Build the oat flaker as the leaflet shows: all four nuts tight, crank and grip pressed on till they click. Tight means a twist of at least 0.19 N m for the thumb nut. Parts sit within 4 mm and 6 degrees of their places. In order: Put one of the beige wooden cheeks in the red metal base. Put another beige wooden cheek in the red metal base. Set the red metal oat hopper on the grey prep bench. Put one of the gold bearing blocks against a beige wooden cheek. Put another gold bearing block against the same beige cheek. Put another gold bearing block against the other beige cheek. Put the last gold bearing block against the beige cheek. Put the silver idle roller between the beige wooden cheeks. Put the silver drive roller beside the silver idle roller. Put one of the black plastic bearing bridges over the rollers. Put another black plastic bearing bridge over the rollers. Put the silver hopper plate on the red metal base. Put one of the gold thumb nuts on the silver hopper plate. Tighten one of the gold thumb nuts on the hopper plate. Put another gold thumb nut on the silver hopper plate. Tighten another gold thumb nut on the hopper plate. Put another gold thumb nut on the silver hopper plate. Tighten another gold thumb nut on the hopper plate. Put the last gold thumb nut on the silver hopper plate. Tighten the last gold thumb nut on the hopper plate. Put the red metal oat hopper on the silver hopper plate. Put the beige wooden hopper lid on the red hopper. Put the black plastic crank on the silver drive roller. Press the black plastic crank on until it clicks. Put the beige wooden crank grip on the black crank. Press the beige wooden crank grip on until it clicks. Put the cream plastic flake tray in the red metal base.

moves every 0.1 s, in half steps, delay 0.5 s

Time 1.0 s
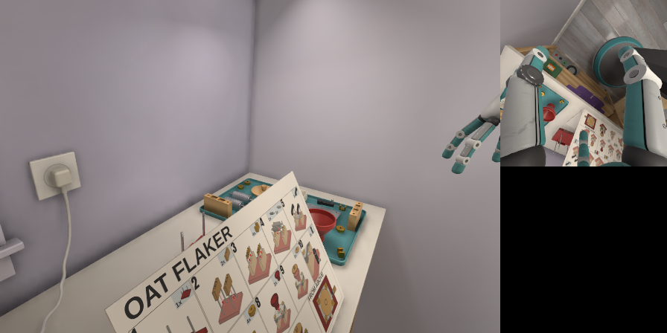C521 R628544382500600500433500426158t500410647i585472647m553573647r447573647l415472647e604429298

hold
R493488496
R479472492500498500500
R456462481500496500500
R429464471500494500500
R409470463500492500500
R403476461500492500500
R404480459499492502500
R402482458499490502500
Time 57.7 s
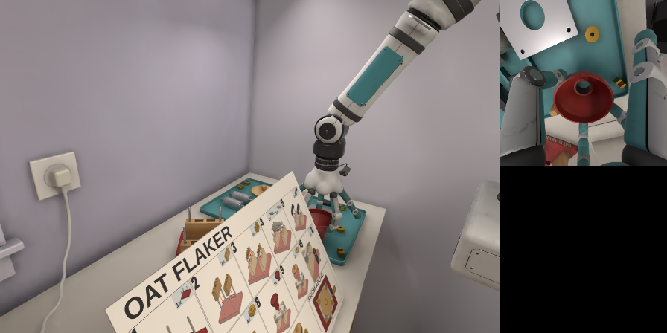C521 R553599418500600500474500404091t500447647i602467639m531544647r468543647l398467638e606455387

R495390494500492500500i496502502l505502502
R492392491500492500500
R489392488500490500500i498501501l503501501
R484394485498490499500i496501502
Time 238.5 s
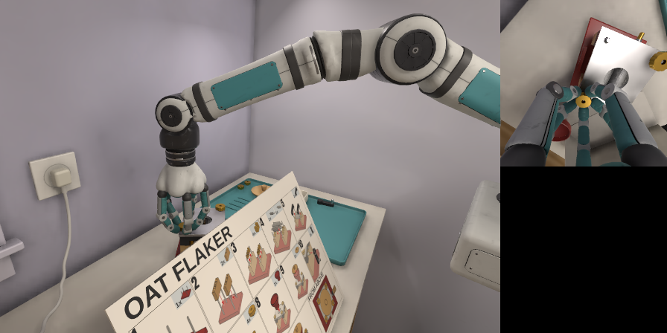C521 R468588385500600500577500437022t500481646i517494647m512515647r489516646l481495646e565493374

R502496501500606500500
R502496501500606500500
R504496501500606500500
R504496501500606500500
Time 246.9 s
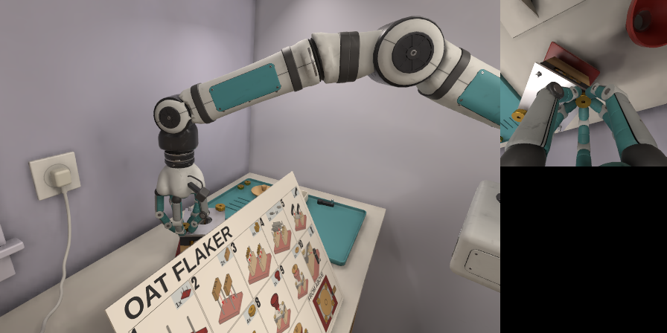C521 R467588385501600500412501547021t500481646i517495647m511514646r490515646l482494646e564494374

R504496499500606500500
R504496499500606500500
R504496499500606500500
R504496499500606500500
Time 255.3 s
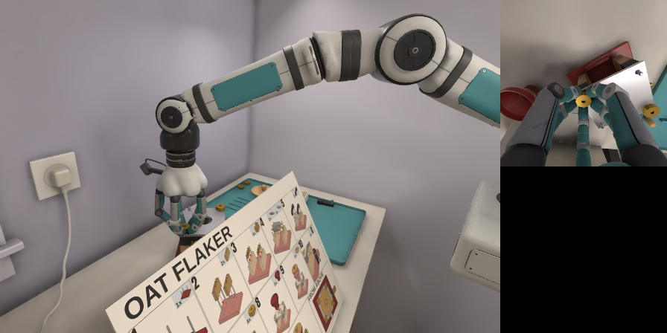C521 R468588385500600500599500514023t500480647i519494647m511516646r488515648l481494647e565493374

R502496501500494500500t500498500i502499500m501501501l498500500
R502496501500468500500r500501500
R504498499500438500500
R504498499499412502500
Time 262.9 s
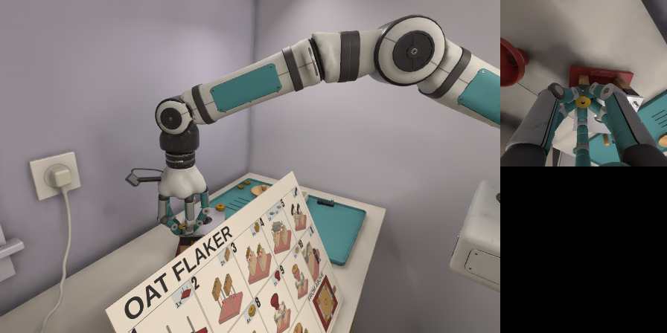C521 R468589385500600500572500569019t500481647i516504644m507515646r488513646l482494647e564494374

hold
R504498507500502500500i483487492
hold
hold
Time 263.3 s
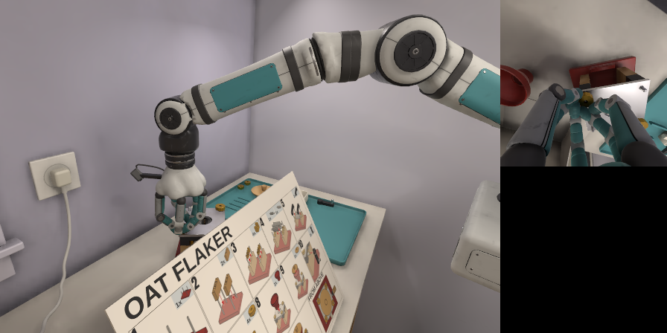C521 R468589384500600500589500546014t500484646i507517636m489510637r487495638l492486643e564494374

R502500507499514502500
R502500507499532502500
R504500507500542500500m504481491
R504500507502544501500r519495489
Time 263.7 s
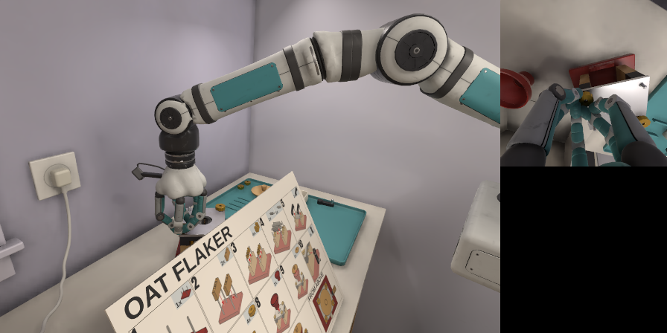C521 R468588384500600500589500545014t500484646i508517637m490510638r487496639l491486643e564494374

R502500509502532501500i481489490
hold
hold
R502498501500500500500
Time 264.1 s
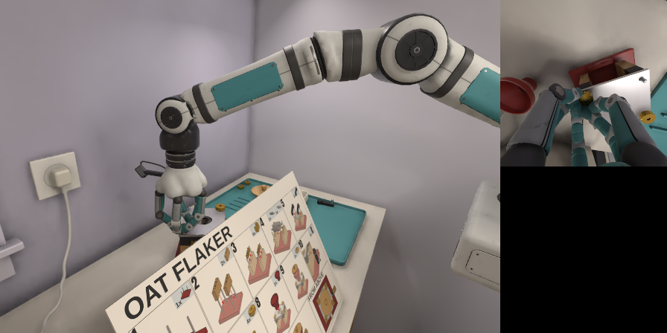C521 R468588384500600500596500527013t500484646i509516638m491510638r487497639l491487643e565494374

hold
Ri481487491
hold
R502498499500500500500
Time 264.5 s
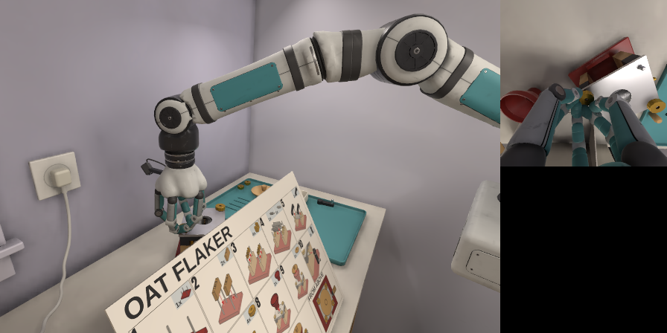C521 R468588383500600500599500514012t500484646i510516638m492510639r488497639l491487643e564494374

hold
R502498501r518494489
Rt500520487m502482490r519494489l518519484
hold
R502498499500500500500r520494489l517519484
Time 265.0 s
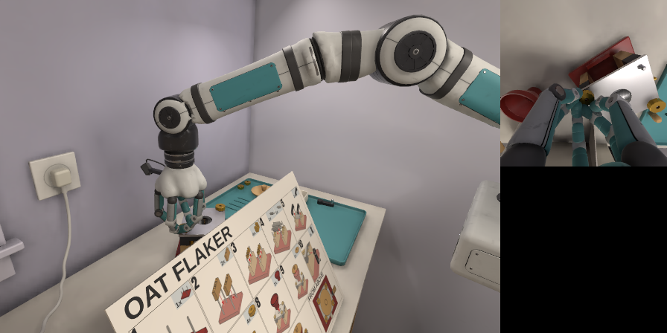C521 R468588383501600500599499515011t500484646i511516638m493510639r488497640l491487643e564494373

Rt500519487m503482490
Ri481487490r520494489l516519484
Rm503482489r521494488l515519484
R503498503t500517488i482489491m502483490r519493489l515517485
R504500509501502504500t500509493i489487497m507490497r514500495l506514492
R502500513501504504500t500497498i503483504m517502504r505512503l491508500
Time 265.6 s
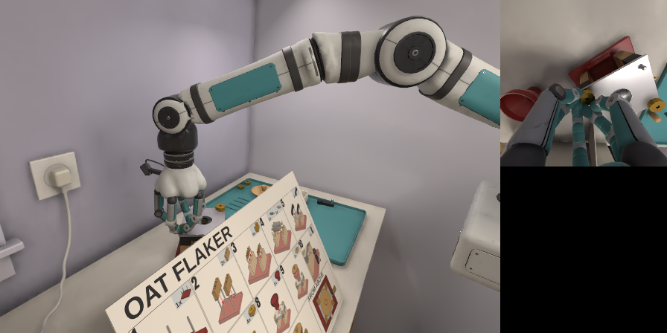C521 R468588383502600500599498515010t500484646i511516639m493510639r489497640l491488643e564495373

R502500513t500490501i513480508m523510508r500520506l482505504
Rt500490501i514480508m523510508r500520506l482505504
Ri513481508m519508506r501516504l487503503
Rt500498500i509488504m509503502r500510502l495501501
Rt500501500i502494501m502500500r498506501l500501500
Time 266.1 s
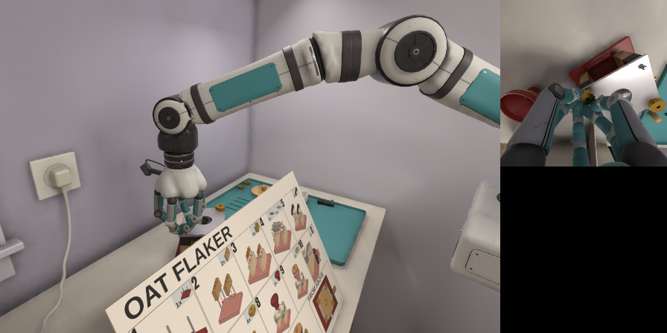C521 R468588383501600500599499514011t500483645i512515638m495511639r490498640l489487642e564494373

Ri498498500m499499500r498501500l502500500
Rr498499500
Rt500501500m498500500r499498500l502499500
R502498501500492500500l502499500
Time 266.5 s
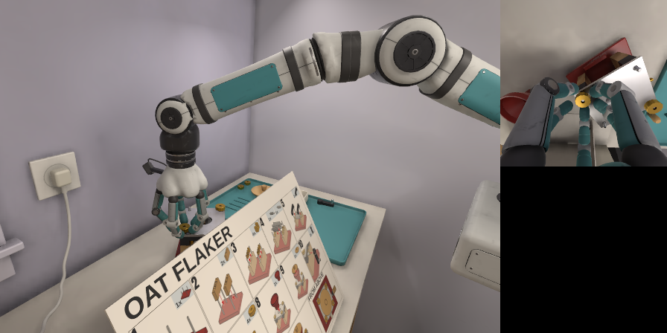C521 R468589385500600500599500513036t500473646i527493647m518521646r490521647l472494646e564494374

R502498501500464500500i499501500m498500500r499499500
R504498499500436500500l502500500
R504496499499414502500
R504496501499402502500t500501500i498500500m499499500r501497500l501500500
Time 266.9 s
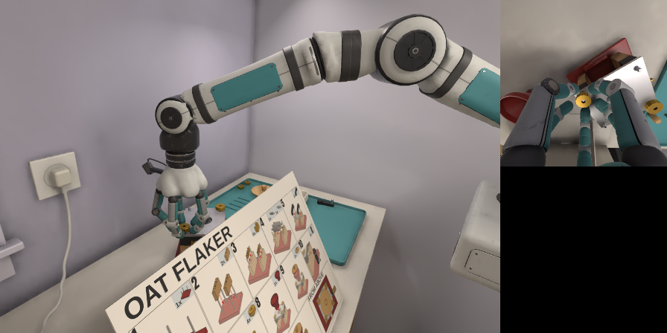C521 R468589385500600500599500514034t500475646i524492647m517520646r488520647l474494646e564494374

R502498501500398500500t500504500i495501500m497497500r503495500l504500500
R502498501498400499500m497497500r502495500l504500500
R502498499498410499500t500504500i495502500m497496500r503495500l504501500
R504498501500432500500t500504500i495502500m497496500r500499499l504501500
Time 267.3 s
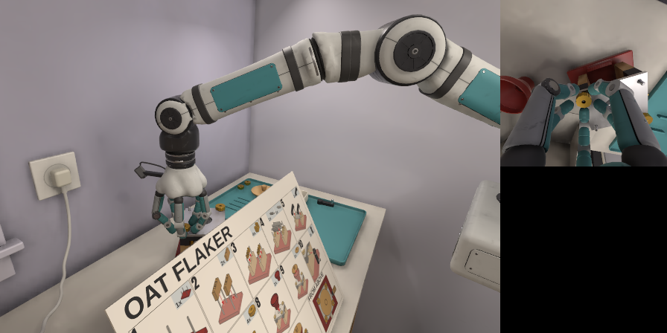C521 R468588384500600500579500561033t500475646i524493647m515520646r487520647l476493646e565493374

R502498501500464500500t500504500i499500500m497496500l504501500
R502498499500494500500t500500501m500500499l504501500
R504498499500520500500t500501499i496501498m499497498r503498498l502500499
R504498499500536500500t500509495i484505492m492488492r510488493l512504493
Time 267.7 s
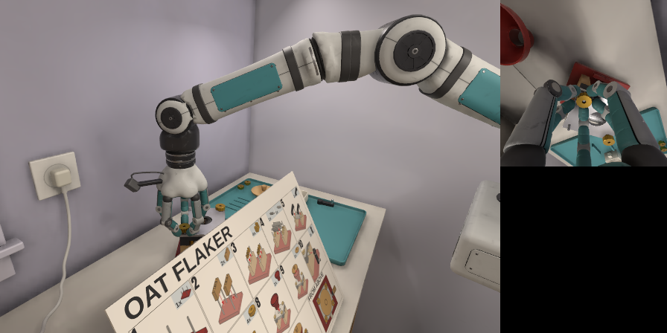C521 R468589385500600499529501596025t500479646i520494647m513517647r488516647l479493646e564494374

R502498501500548500500t500517490i475508484m485479485r515480486l522507486
R502496501500554500500t500521488i470511479m481476480r517475481l527508482
R504496501500550500500t500520488r515475481l526506482
R502496499499540502500i472514479m480479481r513475481l527503482
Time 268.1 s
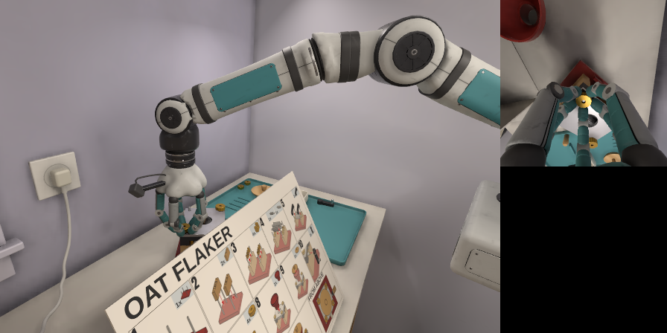C521 R468589385500600499523500597023t500481647i519494647m512516647r489516646l482494647e564494374

R502496499501522502500i473516480m478481482r511474482l527500483
Ri474517480m477482482r509473482l528497483
R502494501500502500500i475518480m476483482r508472482l528496483
Ri475519480l528495483
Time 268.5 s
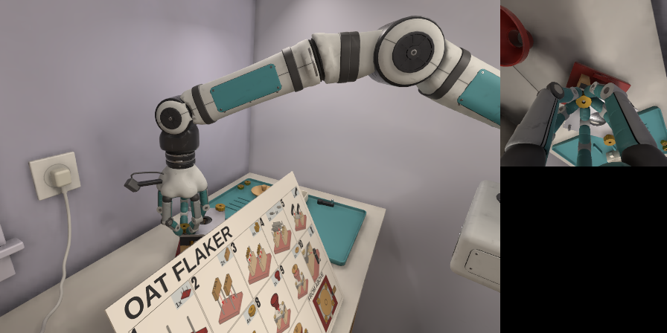C521 R468589385500600499553500585019t500482646i516491646m513512646r493516646l483499645e564494374

Ri475520480m475483482r507471482
Rt500513493i481512488m485486489r508481489l520500489
Rt500503499i496503498m496497498r501495498l505500498
Rt500499500i500499500m500500499r500500499l500501500
